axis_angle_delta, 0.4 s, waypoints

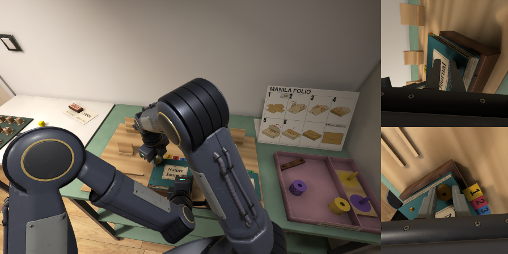R 477 -83 101, -1 0 -100, 51 -86 0, 24. L 353 -147 106, 73 -38 -57, -51 26 -82, 12. Base. Camera 46 -33 713, 64 -29 -71, -41 -91 0

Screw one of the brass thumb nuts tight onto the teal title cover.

right position: 0.0 0.0 -0.1; rotation: 0.25 -0.97 0.07 0.3; gripper: 3.9
left position: 0.0 0.1 -0.4; rotation: 0.57 0.82 0.06 0.8; gripper: 1.3
base: 0.0 0.0 0.0
